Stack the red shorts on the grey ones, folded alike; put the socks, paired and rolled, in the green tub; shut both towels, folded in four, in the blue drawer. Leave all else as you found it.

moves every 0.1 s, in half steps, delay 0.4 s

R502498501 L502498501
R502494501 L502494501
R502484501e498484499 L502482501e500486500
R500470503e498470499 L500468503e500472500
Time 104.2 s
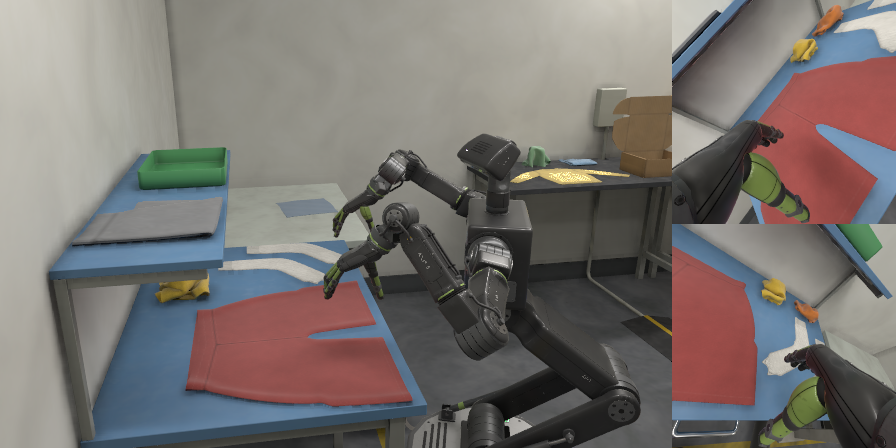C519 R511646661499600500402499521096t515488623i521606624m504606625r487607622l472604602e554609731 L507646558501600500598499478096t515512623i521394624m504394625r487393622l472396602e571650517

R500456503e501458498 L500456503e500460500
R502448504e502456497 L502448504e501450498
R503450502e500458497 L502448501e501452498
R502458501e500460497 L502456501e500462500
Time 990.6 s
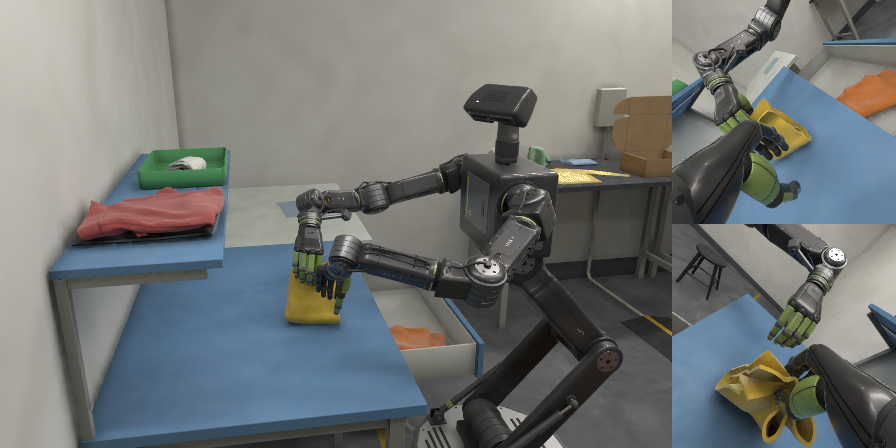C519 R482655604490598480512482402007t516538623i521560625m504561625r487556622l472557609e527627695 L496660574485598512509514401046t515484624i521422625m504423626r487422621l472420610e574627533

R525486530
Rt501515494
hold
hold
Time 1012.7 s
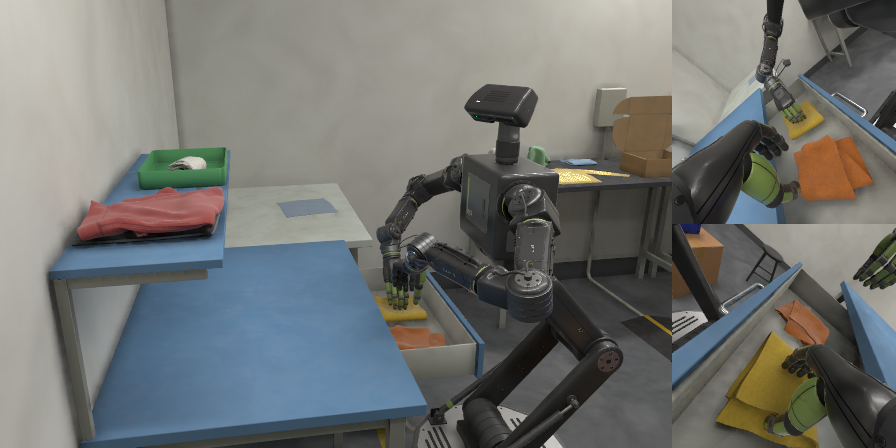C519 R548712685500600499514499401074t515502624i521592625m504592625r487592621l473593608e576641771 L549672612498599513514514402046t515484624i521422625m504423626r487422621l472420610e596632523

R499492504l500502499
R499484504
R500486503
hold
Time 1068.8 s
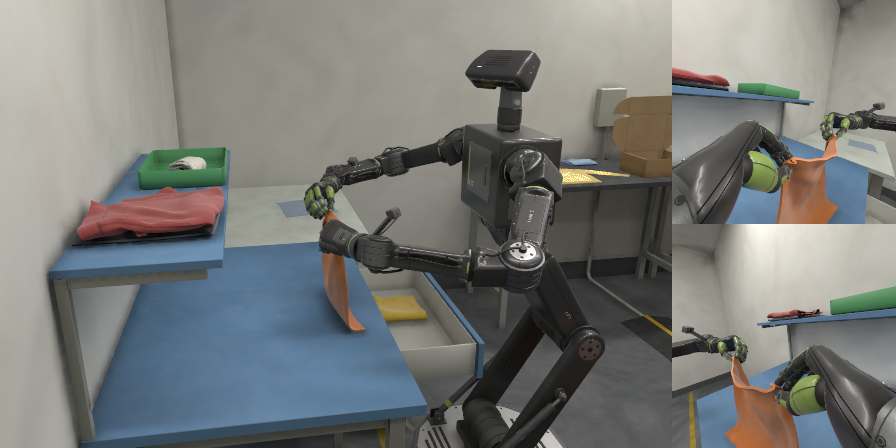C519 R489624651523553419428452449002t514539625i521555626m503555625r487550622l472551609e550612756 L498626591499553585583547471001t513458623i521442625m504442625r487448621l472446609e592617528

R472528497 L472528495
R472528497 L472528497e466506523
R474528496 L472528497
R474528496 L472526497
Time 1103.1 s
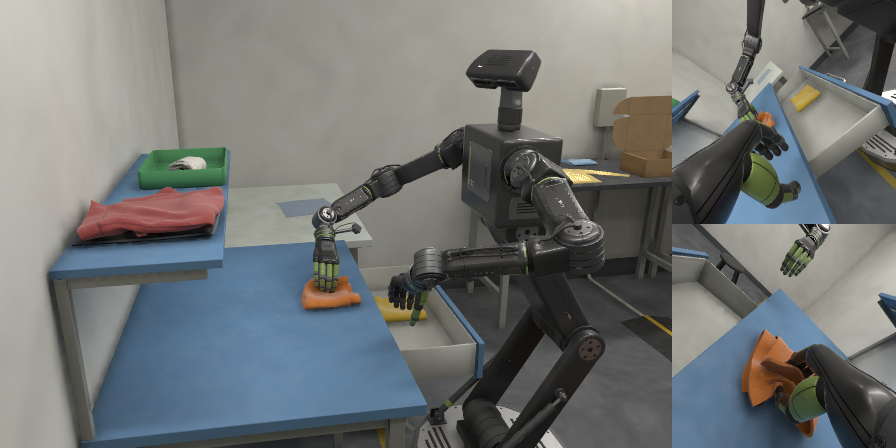C519 R491682647494597476514477404021t517537620i521572624m504574624r487578621l472580609e541624733 L541662564488598515510517402047t515484624i521422625m504422625r487422622l473420609e617603518

Rt500497500
R500504503500500500500
hold
Rt500498500i500499499m500499499r500497500l500497500
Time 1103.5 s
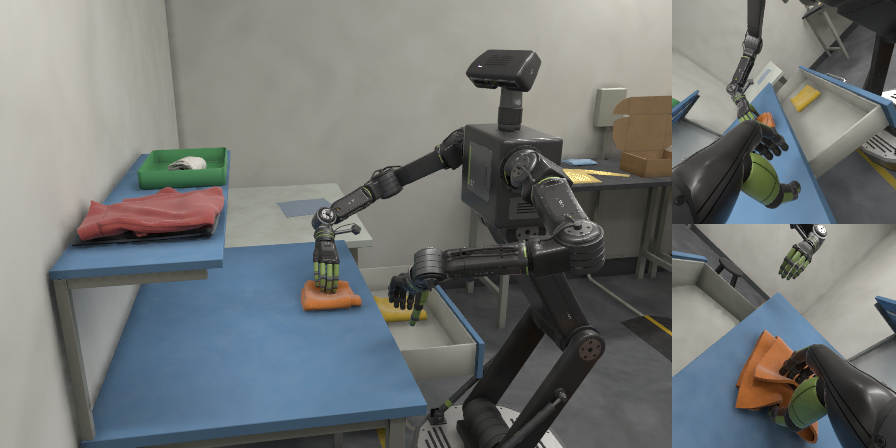C519 R492682646495596474515475404046t515516624i521578626m504577626r487577621l472579609e541625733 L541662564488598515510517402047t515484624i521422625m504422625r487422622l473420609e617603518

R502502501497500500500t501513499i500492499m500496499r500494500l500494500
R503502500496500499500t502527494i499485497m500492498
R503502500496500499500t504541486i499478495m501488497
R503500500496500499500t504537483i499477493m501486496r500495500l500495500
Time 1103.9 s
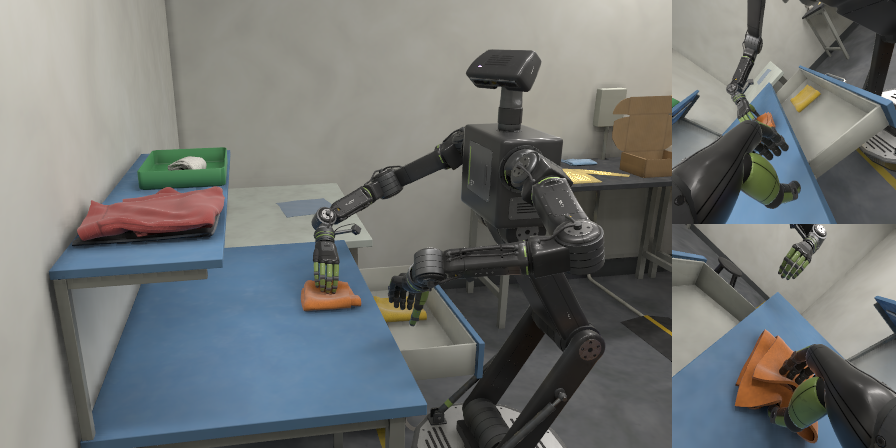C519 R492682646494596474515475404046t515516624i521578626m504577626r487577621l472579609e541625733 L541662564488598515510517402047t515484624i521422625m504422625r487422622l473420609e617603518

R503500500494500501500t502521491i500483495m500489498r500493500l500493500
R503500500493500500500t501509497i500487497m500493499r500493500l500493500
R503498500494500498500t500504500i500490498m500495500r500494500l500495500
R501500498494498498500t499500501i500492499r500495500l500496500
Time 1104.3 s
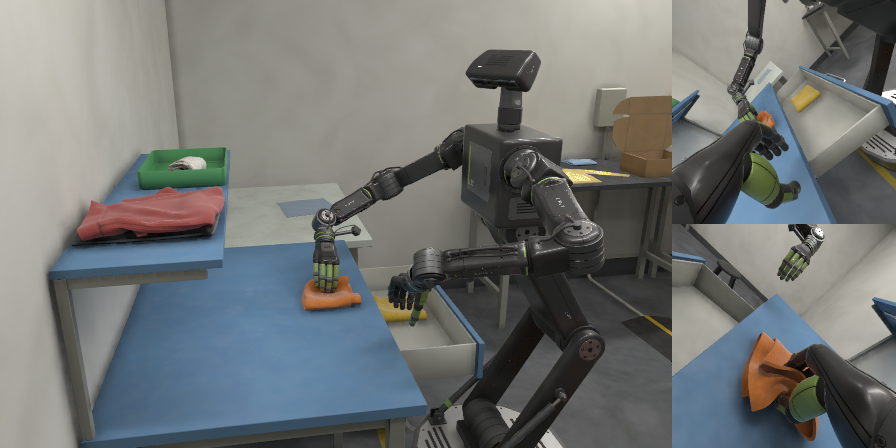C519 R492682645495596471515472405011t517542619i520566624m504569623r487571621l472573609e541626732 L541662564488598515510517402047t515484624i521422625m504422625r487422622l473420609e617603518

Rt499497502i500494499m500496500r500496500l500496500
Rt499496502i500495500m500497500r500496500
Rt499496502i500497500
Rt499497501i500498500m500499500l500499500
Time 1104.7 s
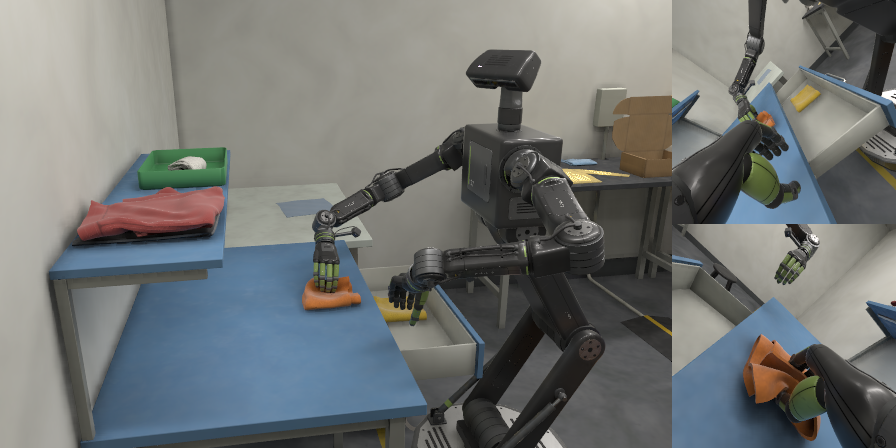C519 R492682645496594467515468407009t517541620i520565624m504566624r487564622l472566609e542628732 L541662564488598515510517402047t515484624i521422625m504422625r487422622l473420609e617603518

Rt499498501r500498500l500498500
Rt499498501
R502498501t499497501i501500500m500500501r500501500l500501500
R503496500t499499501m500501501r501499500l501500500
R503496500t500507498i500496499m500499500
R501496498502500501500t501515496i499492498m500496499
R502496497503500502500t501519494i499489497m500495498r500498499l500499500
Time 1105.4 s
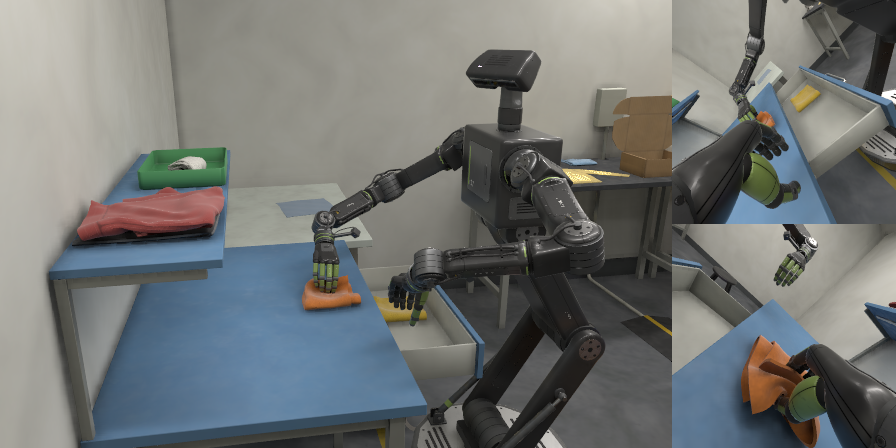C519 R492682644496594465515466407015t516533623i521563625m504564625r487560622l472561609e542628731 L541662564488598515510517402047t515484624i521422625m504422625r487422622l473420609e617603518

R504494498506500502500
R503494500509502501500m500495498l500499500
R500494500509502501500t501515494i500490497r500498500l500499500
R501494498509500501500l500499500
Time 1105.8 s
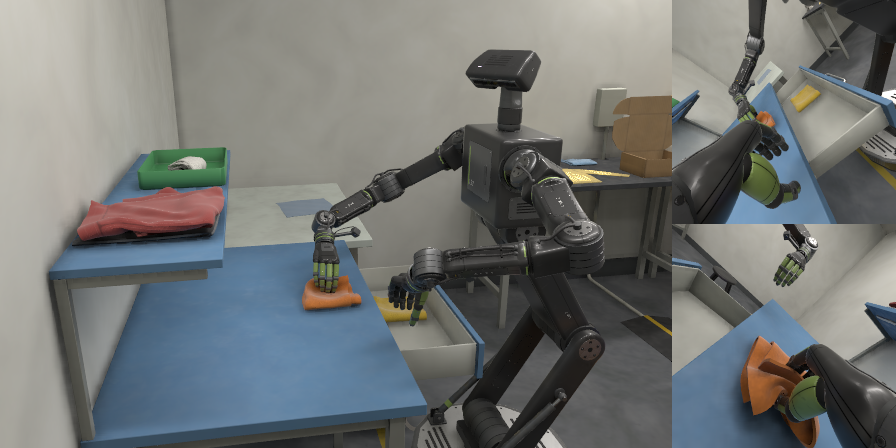C519 R492681644496594466515467407013t516535623i521562625m504563625r488560622l473561609e542628732 L541662564488598515510517402047t515484624i521422625m504422625r487422622l473420609e617603518

R503494500507500500500l500499500
R502494501t501516494
hold
R502496501
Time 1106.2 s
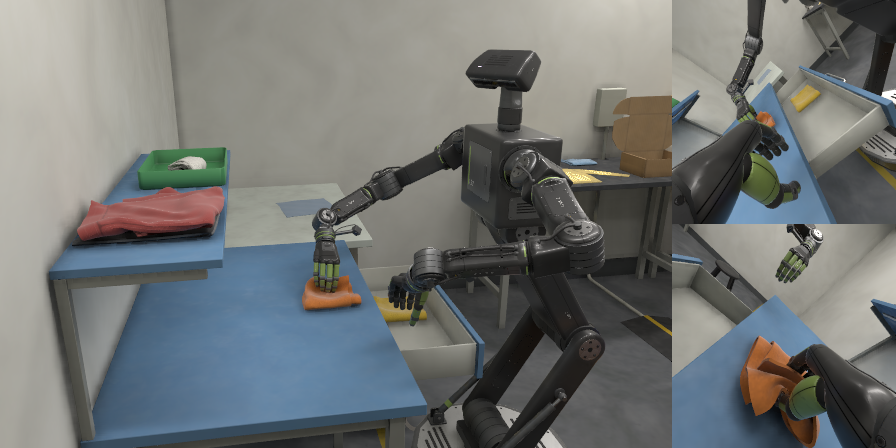C519 R492681643495596471515472405010t515536623i521561625m504562624r488559622l473560609e541626732 L541662564488598515510517402047t515484624i521422625m504422625r487422622l473420609e617603518

hold
hold
R503484500
R504472495
R503466492
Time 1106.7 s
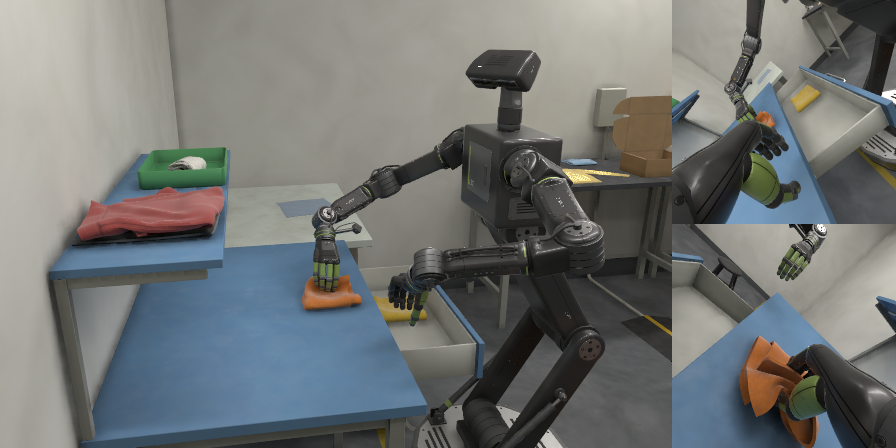C519 R492680643495597475515476404010t516536623i521560625m504561624r488558622l473559609e540624731 L541662564488598515510517402047t515484624i521422625m504422625r487422622l473420609e617603518

R501468491
R503468490
R503470490503500500500
R505470489
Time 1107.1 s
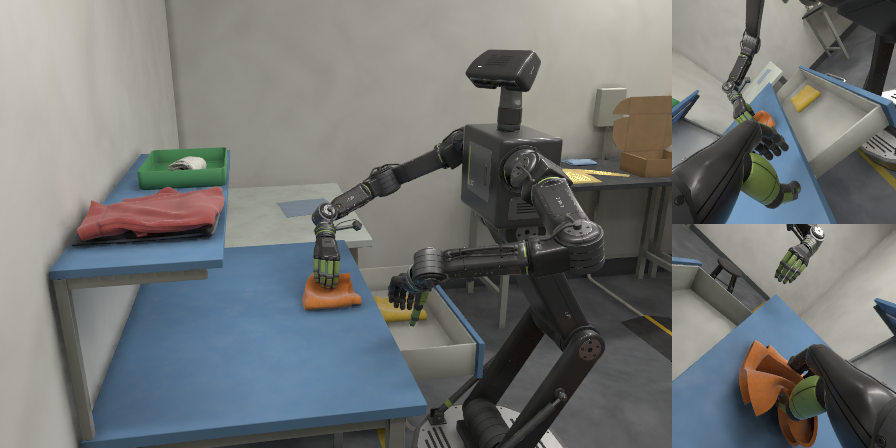C519 R492676642495597475515476404009t516536623i521560625m504561624r488558622l473559609e539623732 L541662564488598515510517402047t515484624i521422625m504422625r487422622l473420609e617603518

R506470485501500498500l500499500
R506472485
R506474485501500498500
R504482491
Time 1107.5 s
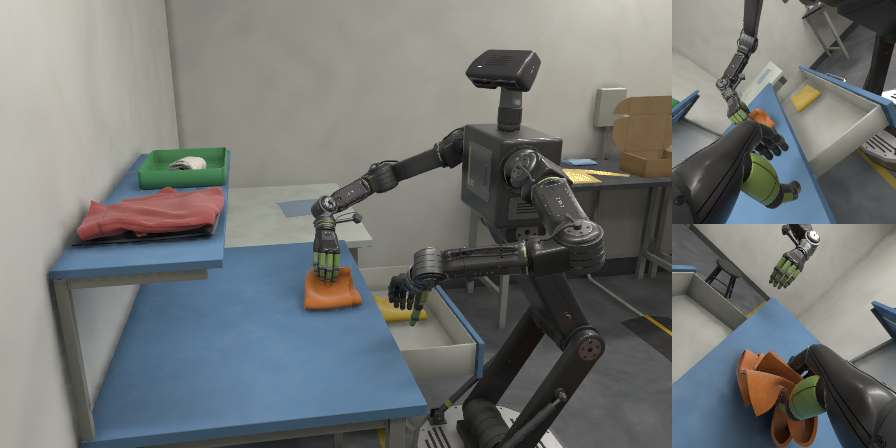C519 R492671640495597475515476404009t516536623i521560625m504561624r488558622l473559609e537620732 L541662564488598515510517402047t515484624i521422625m504422625r487422622l473420609e617603518

hold
hold
Rm500495499
hold
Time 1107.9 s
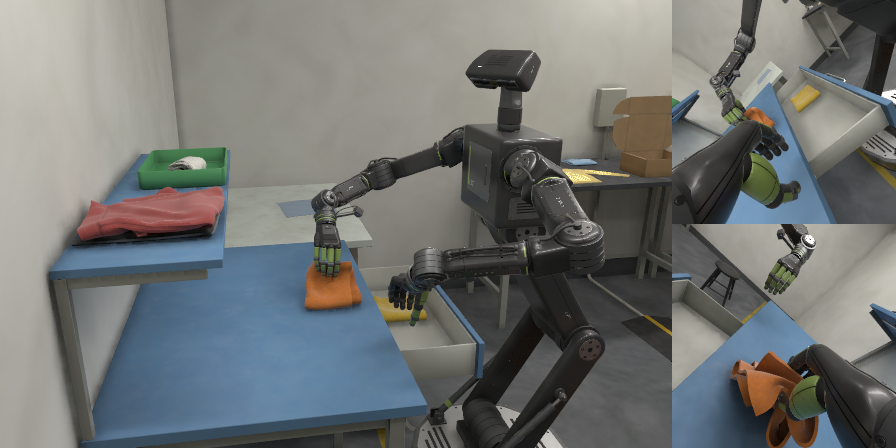C519 R494665636496597477514477404009t515536623i521560625m504561624r488558622l473558609e535617730 L541662564488598515510517402047t515484624i521422625m504422625r487422622l473420609e617603518

Rr500498500
Ri499490497
hold
Rt502517494
hold
R503494500
R506474492
R511454481m501495498
R516450477497500500500
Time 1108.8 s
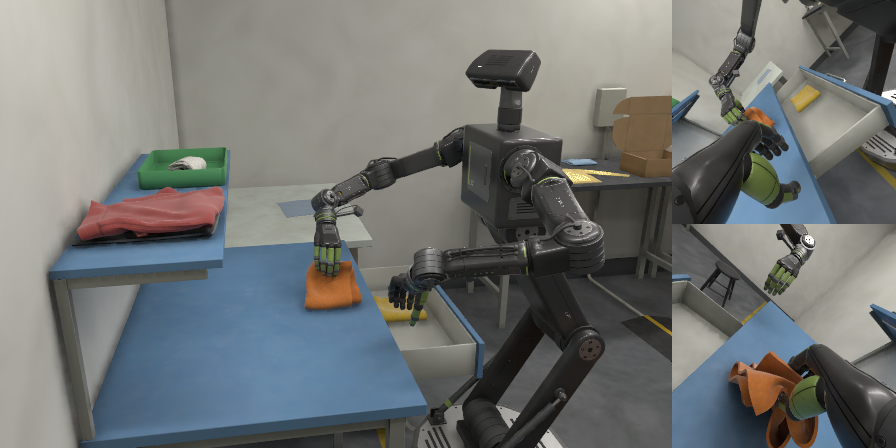C519 R494664636496597477514477404009t515536623i520560625m504561625r487557622l473558609e535617730 L541662564488598515510517402047t515484624i521422625m504422625r487422622l473420609e617603518

R521460478l500499500
R524470480496500499500
R530478482497500498500
R539484484497500498500
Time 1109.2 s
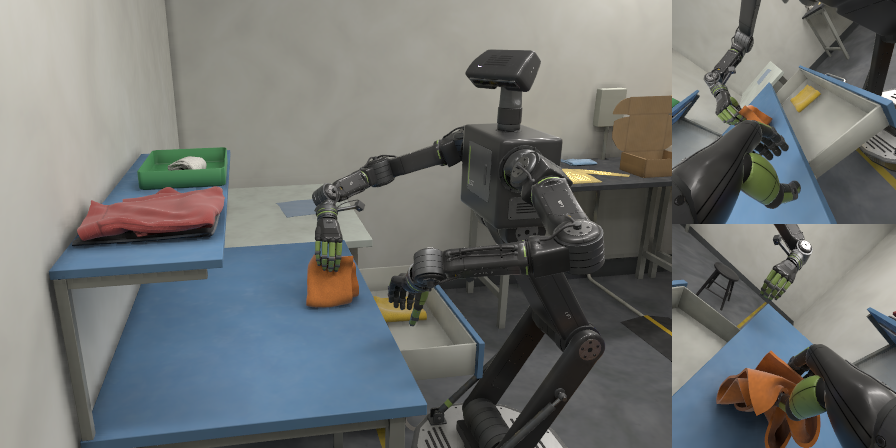C519 R495658633496597476514477404009t515536623i520560625m504561625r487557622l473558609e534614730 L541662564488598515510517402047t515484624i521422625m504422625r487422622l473420609e617603518

R546484484495500496500
R552486486
R558488485497500498500i500489497e500492510
R559490486496500499500 Le496496499
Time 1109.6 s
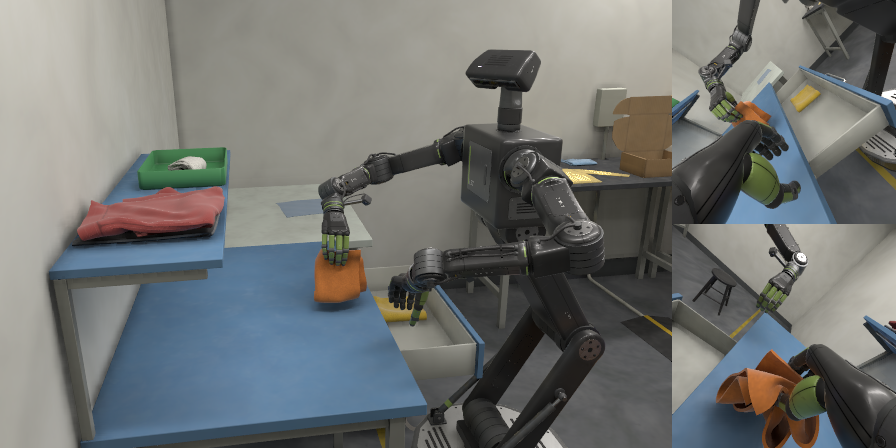C519 R501653628497597474514475404009t516536623i520560625m504561625r487557622l473557609e533612729 L541662564488598515510517402047t515484624i521422625m504422625r487422622l473420609e617603518

R560492489495500496500r500498499
R558494488495500496500t501518493
R555498488495500496500
R555502488497498498500
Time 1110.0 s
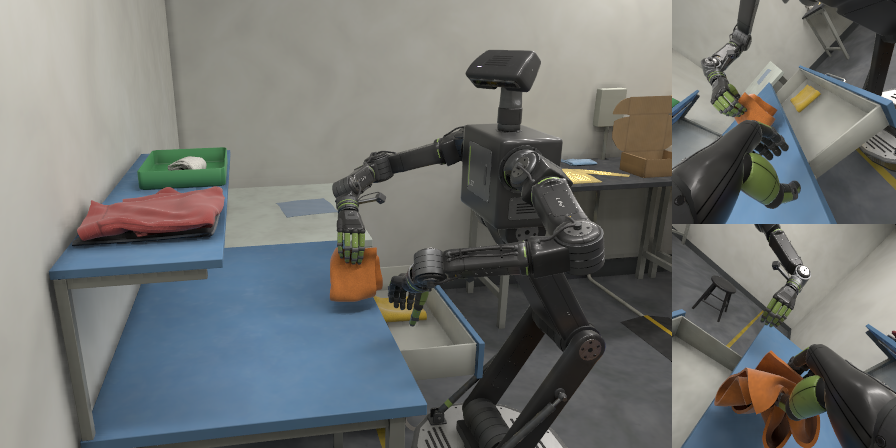C519 R512650624498596471514472405009t516536623i521560625m504561625r487557622l473557609e534611731 L541663564488598515510517402047t515484624i521422625m504422625r487422622l473420609e617603518

R557504489497498498500
R559506491497498498500
R560510492495500496500
R559514491494500498500
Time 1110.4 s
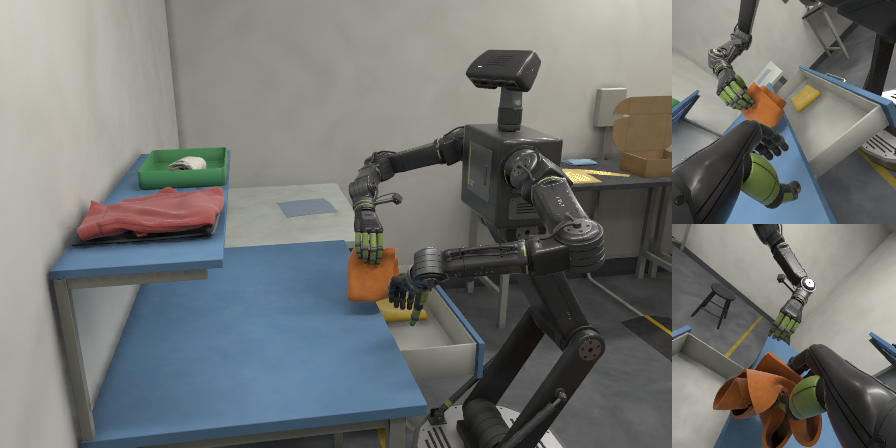C519 R523650621500595468513469406009t516536623i521560626m504561625r487556622l473557609e534611733 L541662564488598515510517402047t515484624i521422625m504422625r487422622l473420609e617602518

R557516492496498499500
R553518491497498498500
R547518490497498498500e519546491
R541520490497498498500t501517494e527558490
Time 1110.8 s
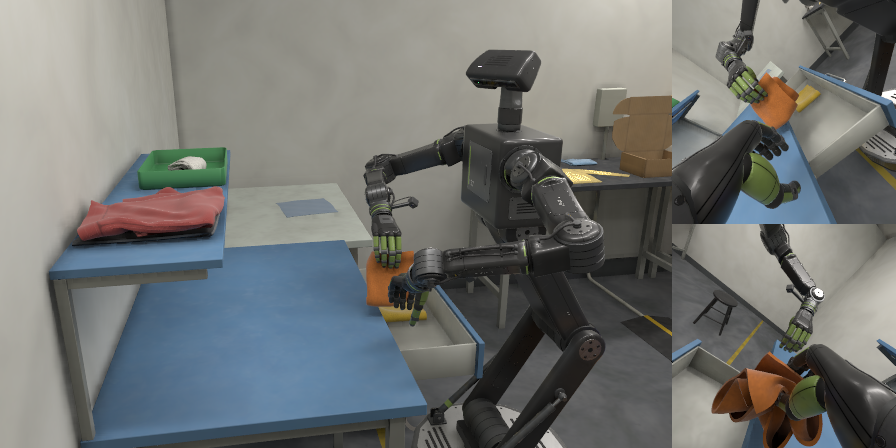C519 R537652618503594465513465407009t516536623i521560626m504561625r487556622l473557609e535614733 L541662564488598515510517402047t515484624i521422625m504422625r487422622l473420609e617602518

R533524492496500499500e530556492
R526530492496500499500e532554493
R521534491496500499500m500494498e536554491
R517544490496500499500t501517494i499488496e543558492
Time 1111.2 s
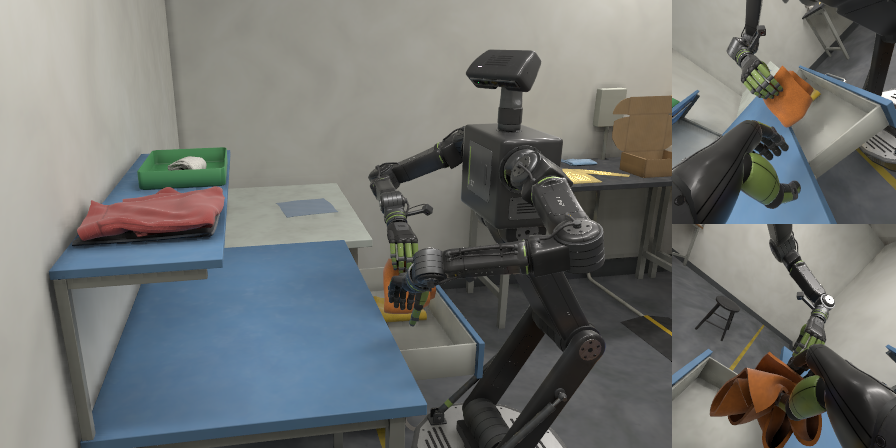C519 R548656615505593463514463408009t516537623i521560626m504561625r487556622l473557609e538622732 L541662564488598515510517402047t515484624i521422625m504422625r487422622l473420609e617602518

R516552492496500499500e550560492
R515556493496500499500r500498500l500499500e553558491
R511556495494500501500e545542493
R505554496t501518494
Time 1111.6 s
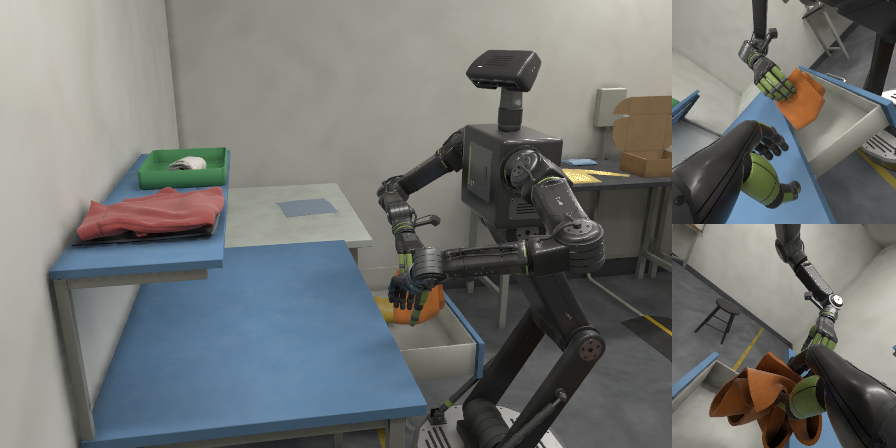C519 R553664613505592460513460409009t516537623i521561626m504561625r487556622l473557609e546634730 L541662564488598515510517402047t515484624i521422625m504422625r487422622l473420609e617602518

R502552497
R501552498
R502548501 L502498501
R502528501t501515494r500497499
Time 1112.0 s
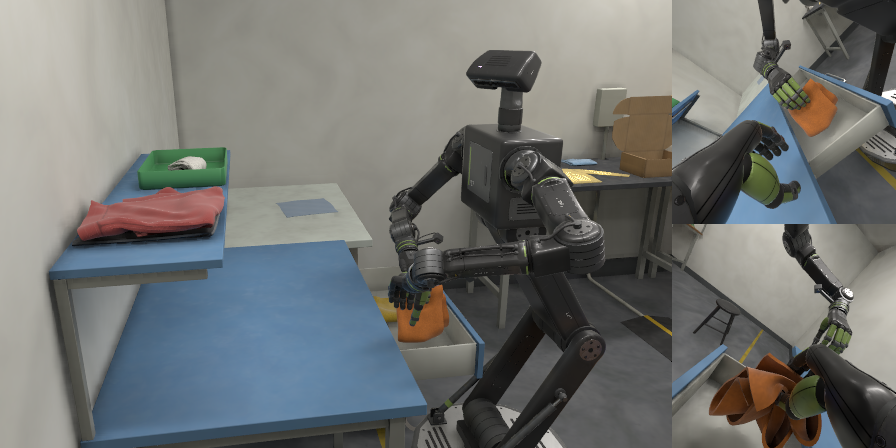C519 R555676611506590457513457411009t516537623i521561626m504561626r487556622l472556609e556645728 L541662564488598515510517402047t515484624i521422625m504422625r487422622l473420609e617602518

Rt501514495i500489497
Rt501513496m500494498
Rt501513496r501498499
Rt500512496l500499500
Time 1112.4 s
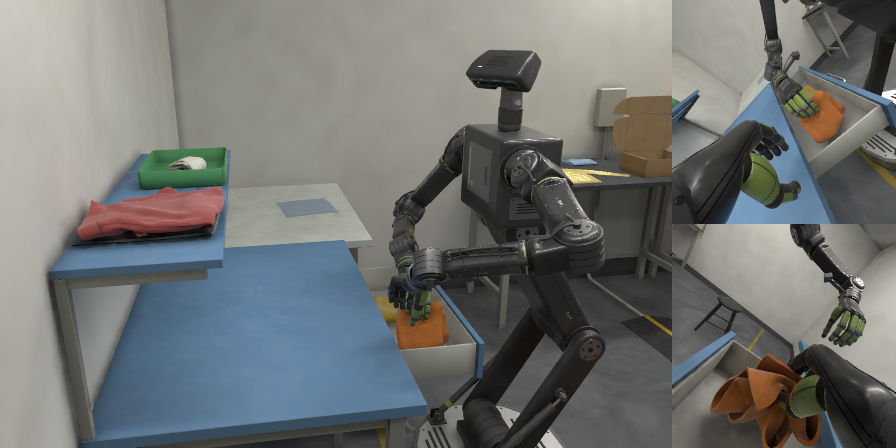C519 R555687610506590457513457411008t516538624i521561626m504561626r487556623l472556609e559648727 L541662564488598515510517402047t515484624i521422625m504422625r487422622l473420609e617602518

Rt500511496i499491497r501498499
Rt500508497i499492497m500495498
Rt500507498i499493498
Rt500507498m500496499
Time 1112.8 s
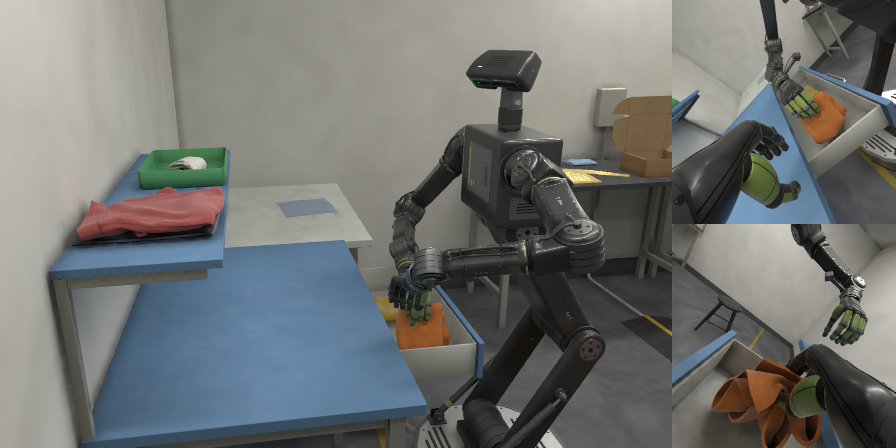C519 R555687610506590457513457411009t516537624i522561626m504561626r487555622l472556609e559648727 L541662564488598515510517402047t515484624i521422625m504422625r487422622l473420609e617602518

Rt500510497i500492497m500496498
hold
Rt500509498i500492498
Rt500510497
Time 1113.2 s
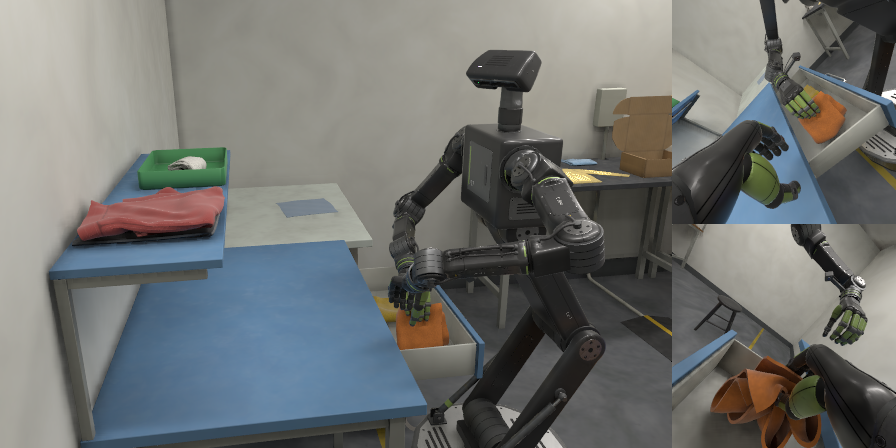C519 R555687610506590457513457411010t516536624i521561626m504560626r488555622l472555609e559648727 L541662564488598515510517402047t515484624i521422625m504422625r487422622l473420609e617602518

Rt500513496i499490497m501495498
Rt500512496i499491497
Rt500509498i499493498m500496499
Rt500507498i500494498
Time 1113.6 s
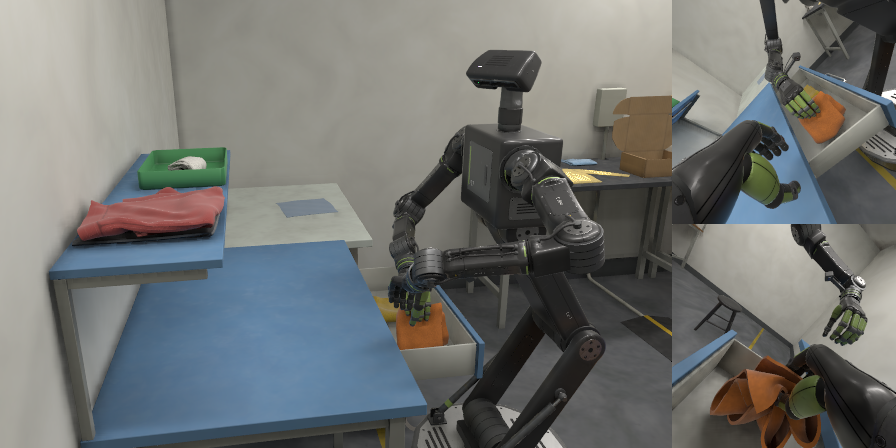C519 R555687610506590457513457411010t516536624i521561626m504560626r488555622l472555609e559648727 L541662564488598515510517402047t515484624i521422625m504422625r487422622l473420609e617602518

Rt500506498m500497499
Rt500506498i500494498r500498500l500499500
Rt500505499
hold
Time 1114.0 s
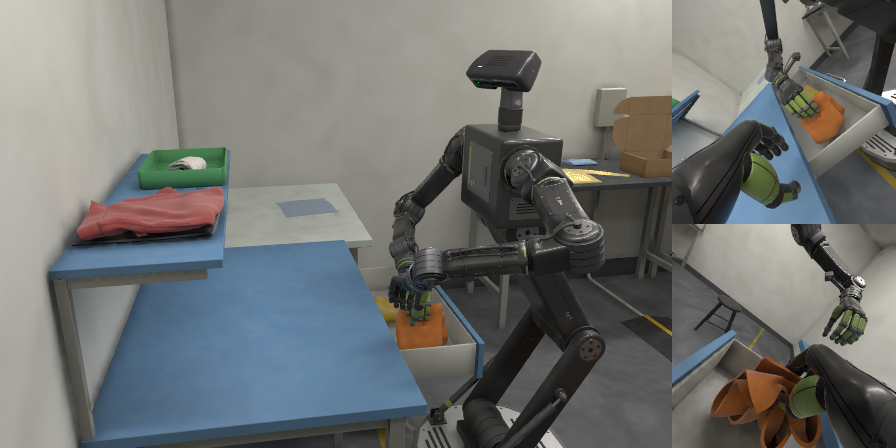C519 R555687610506590457513457411010t516536624i521561626m504560626r488555622l472555609e559648727 L541662564488598515510517402047t515484624i521422625m504422625r487422622l473420609e617602518

Rt499506499
hold
Rt499505499i500495499
Rt499504499i500496499
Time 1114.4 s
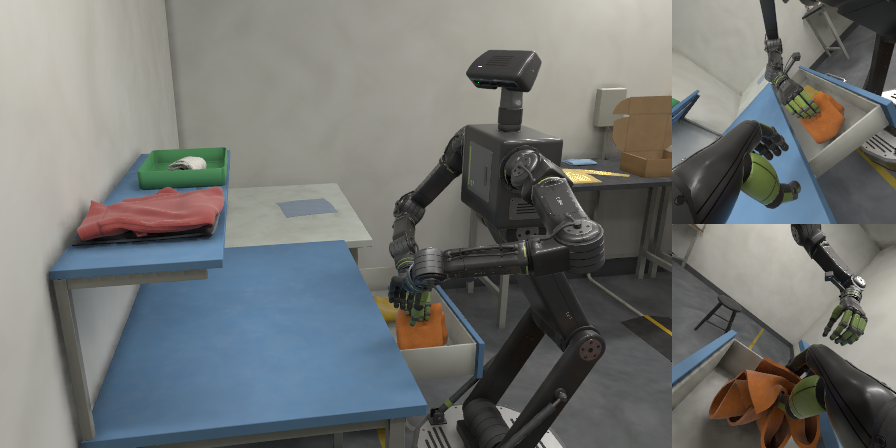C519 R555687610506590457513457411011t516534625i521560626m504560626r487554622l472554609e559648727 L541662564488598515510517402047t515484624i521422625m504422625r487422622l473420609e617602518

hold
Rr500498499
hold
Rt499504499
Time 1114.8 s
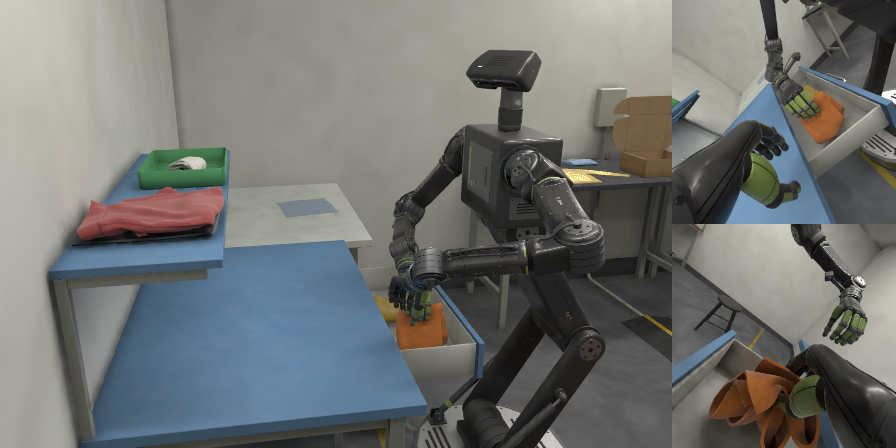C519 R555687610506590457513457411011t516534625i521561626m504560626r487554622l472554609e559648727 L541662564488598515510517402047t515484624i521422625m504422625r487422622l473420609e617602518

hold
hold
hold
hold
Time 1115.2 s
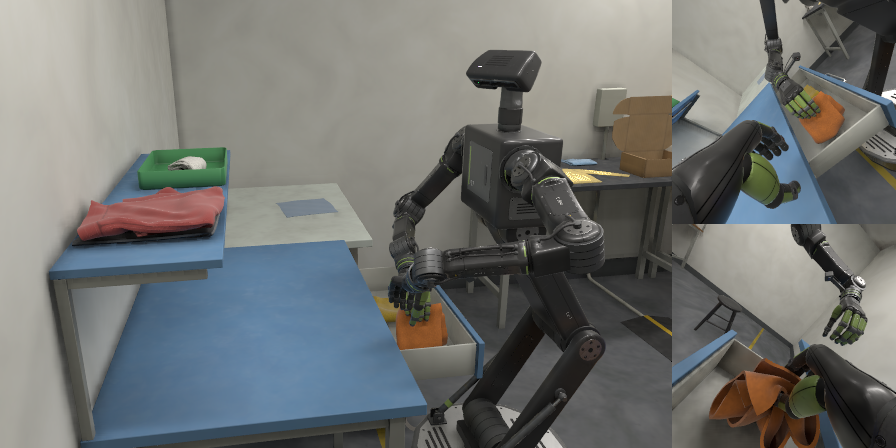C519 R555687610506590457513457411011t516534625i521561626m504560626r487554622l472554609e559648727 L541662564488598515510517402047t515484624i521422625m504422625r487422622l473420609e617602518

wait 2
Rt499504499m500498499
R502502504
R501514508497500500500
R501526513496500499500
R499528519498500499500e499494509
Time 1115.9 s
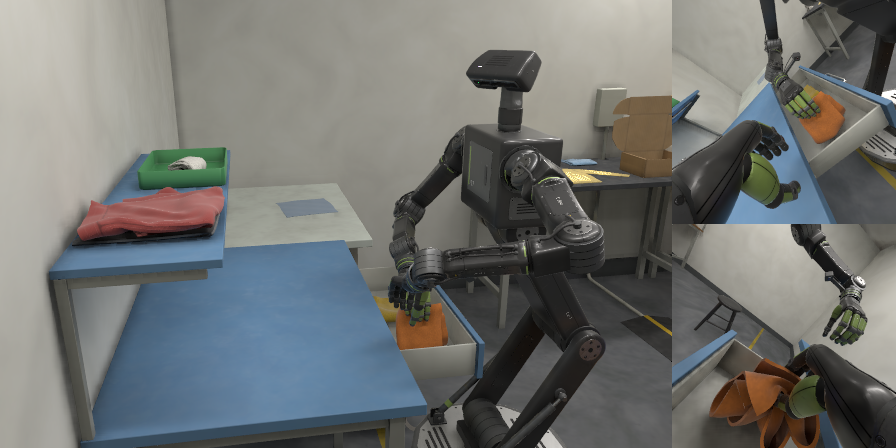C519 R555687610506590457513457411011t516534625i521560626m504560626r487553622l472554609e559648727 L541662564488598515510517402047t515484624i521422625m504422625r487422622l473420609e617602518

R498524523502500501500
R497520528502500501500
R498520530504500501500
R498520530507500500500
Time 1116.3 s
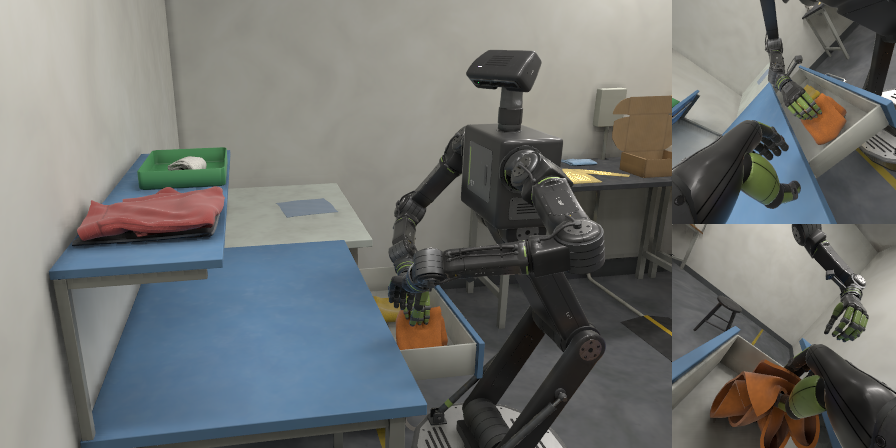C519 R555692612506589455513455412011t516533625i521560626m504560626r487553622l472554609e560649728 L541662564488598515510517402047t515484624i521422625m504422625r487422622l473420609e617602518

R498518530507500500500
R498518530509500501500
R496518529512500501500
R497518528513500502500
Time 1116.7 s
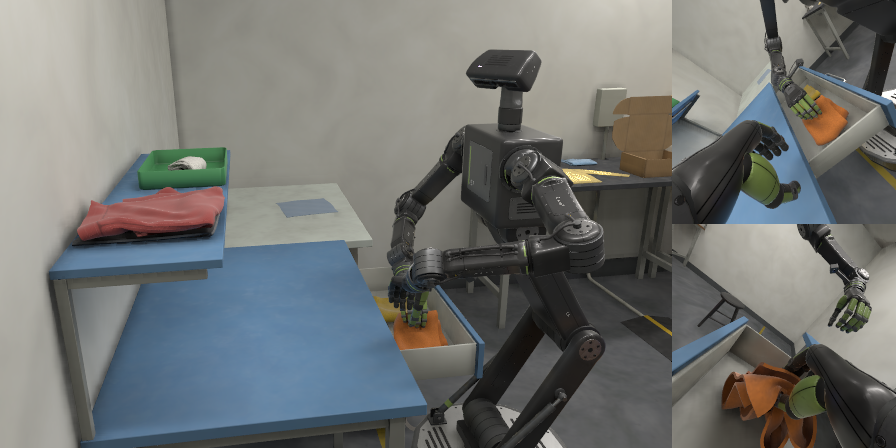C519 R554696617505590457513457411011t516533625i521560626m504560626r487553622l472554609e560647731 L541662564488598515510517402047t515484624i521422625m504422625r487422622l473420609e617602518

R497520525515500503500
R497522525515500503500
R498520523516500502500
R499510514
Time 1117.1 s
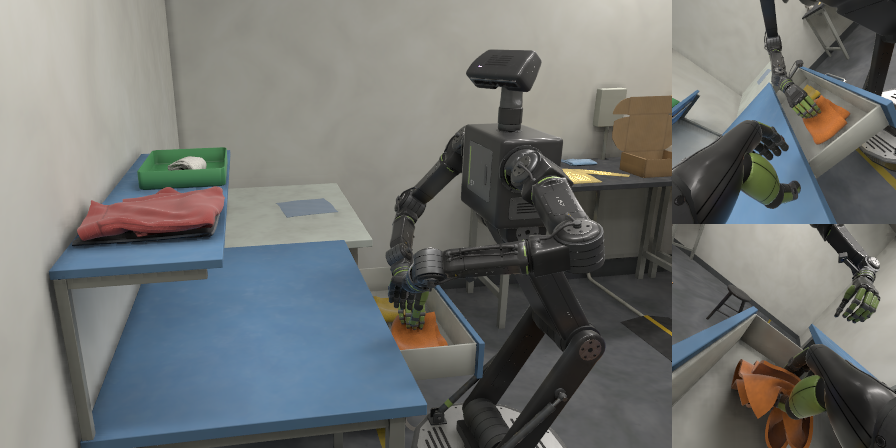C519 R553701624505594465513465407012t516533625i521560626m504560626r487553622l472554609e561646734 L541662564488598515510517402047t515484624i521422625m504422625r487422622l473420609e617602518

hold
hold
hold
hold
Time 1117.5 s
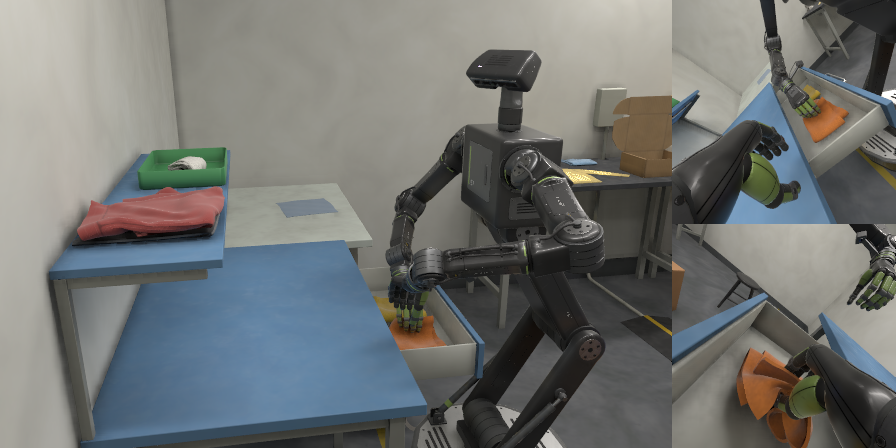C519 R553706629503597476514476404012t516532625i521560626m504559625r487553622l472554609e561646735 L541662564488598515510517402047t515484624i521422625m504422625r487422622l473420609e617602518

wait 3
R505504494506500502500
R505508486513500502500
R504510481516500502500e487508463
R502508480516500504500
R504506481516500504500
R504506484518500503500
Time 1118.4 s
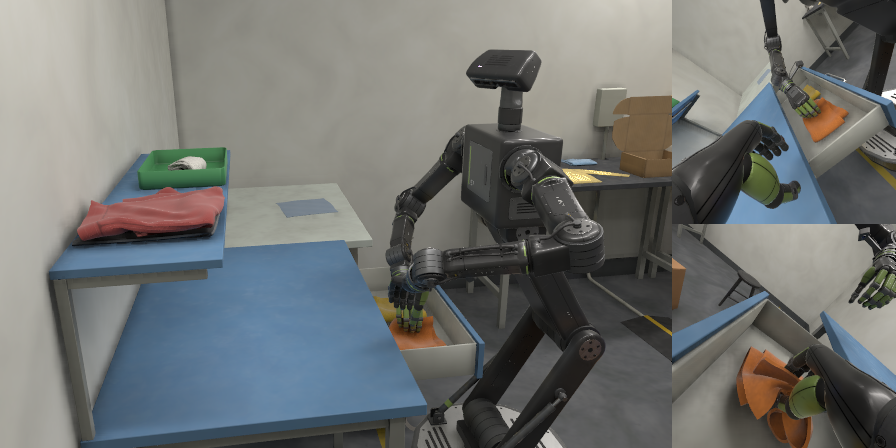C519 R553706629503597477514476404012t516532625i521560626m504559625r487553622l472554609e561646734 L541662564488598515510517402047t515484624i521422625m504422625r487422622l473420609e617602518

R503502490
hold
hold
hold
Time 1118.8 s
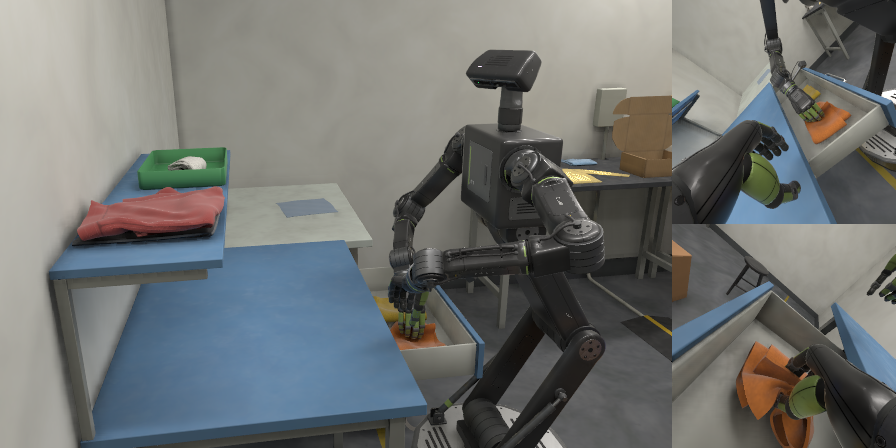C519 R553709624501600490514490401012t516532625i521559626m504559625r487553622l472554609e559648726 L541662563488598515510517402047t515484624i521422625m504422625r487422622l473420609e617602518

R502500504502500501500
R501500508t499503499i500499500m500501500r500503500l500503500e507506500
R501500508503500500500t499499499i500503500m500504500r500509500l500509500e506506502
R500498510t499499499i500504499m500504500l500508500e502500501
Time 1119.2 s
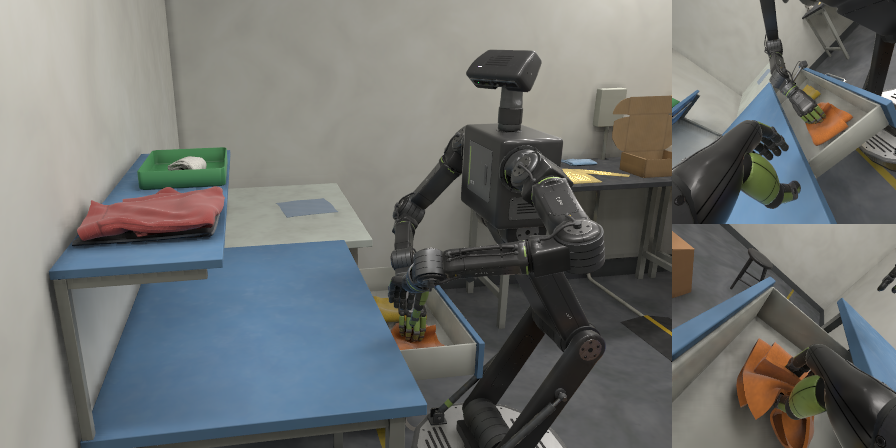C519 R553710623500600495514495401012t516532625i521559626m504559625r487553622l472554609e558649723 L541662563488598515510517402047t515484624i521422625m504422625r487422622l473420609e617602518

R500498507t500495499i499508499m500508500r500512500l500510500
R500498507t500497499i499505499m500505500r500507500l500507500
R501500508t500492499i499508500m500507500r500508500l500510500
R501498508t500495500i500504500r500505500
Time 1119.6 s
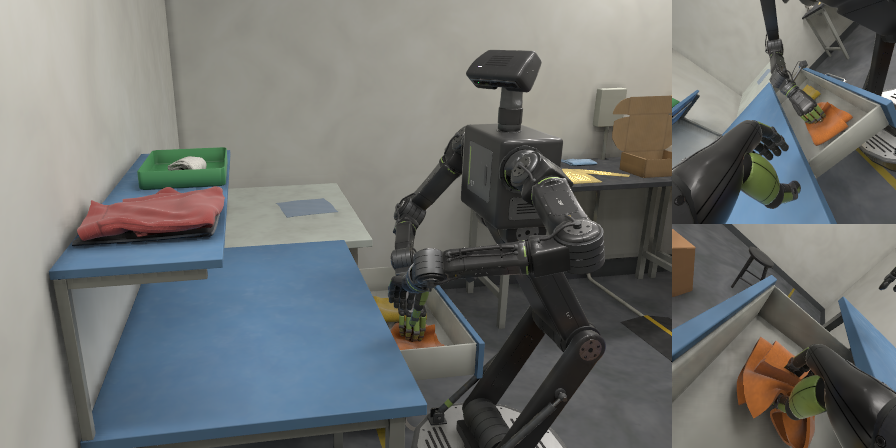C519 R553710624500600496514496401014t515531625i521560626m504561625r487556622l472557609e559650724 L541662563488598515510517402047t515484624i521422625m504422625r487422622l473420609e617603518

R501498506t500495500i500505500m500505500r500506500l500507500
R500498507t500495500i501505500m500505500r500506500l500506500
R500498507t500496500r500505500l500505500
R500498507t500495500i500505500m500505500r500505500l500505500
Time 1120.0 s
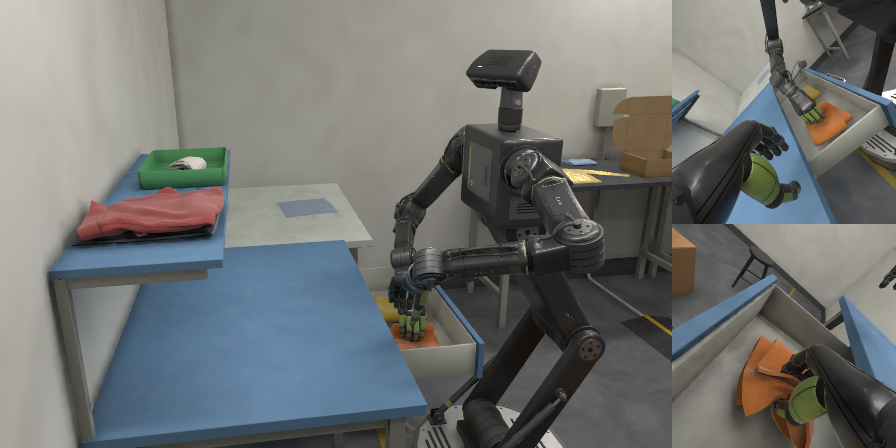C519 R553710625500600497514497401026t515526624i521568625m504568625r487567622l472568609e560649725 L541662564488598515510517402047t515484624i521422625m504422625r487422622l473420609e617602518

R501498508t500496500r500504500l500504500
R501498508t500495500i500505500m500505500r500505500l500505500
R500500507t500496500
R500498507t500495500i500505500m500505500r500505500l500505500
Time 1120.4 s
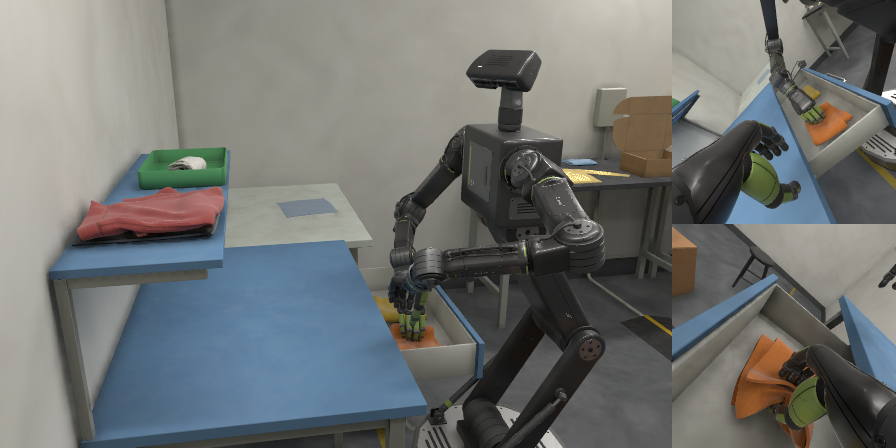C519 R553710627500600497514497401039t515520624i521574625m504574625r487574622l472577609e560649726 L541662564488598515510517402047t515484624i521422625m504422625r487422622l473420609e617602518

R500498507t500496500
R500498507t500495500i500505500m500505500r500505500l500504500
R501498508t500496500r500504500l501502500
R501498508t500495500i500505500m500505500r500505500l500503500
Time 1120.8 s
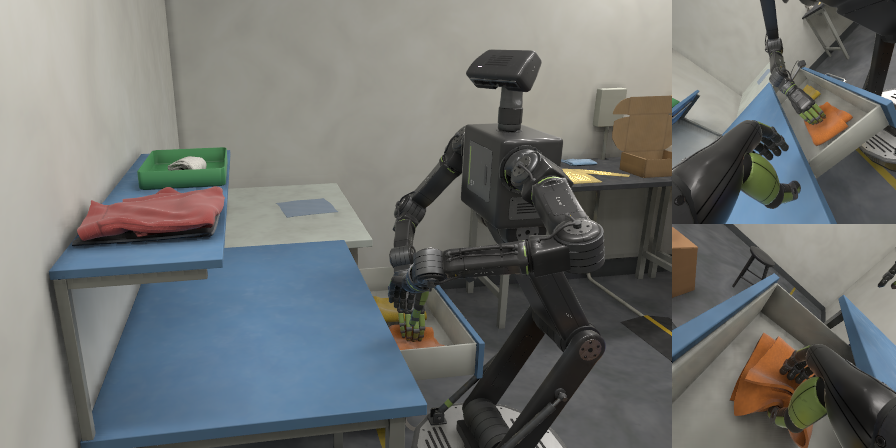C519 R553710628500600497514497401049t515515624i521579625m504579625r487580622l472582609e560649727 L541662564488598515510517402047t515484624i521422625m504422625r487422622l473420609e617602518

R500498507t500496500i500504500m500504500r500504500l500504499
R500498507t500495500i500505500m500505500r500505500l500502500
R501498508t500495500i500504500m500505500r500504500l500504499
R501500508t500495500i500504500m500505500r500505500l500504498
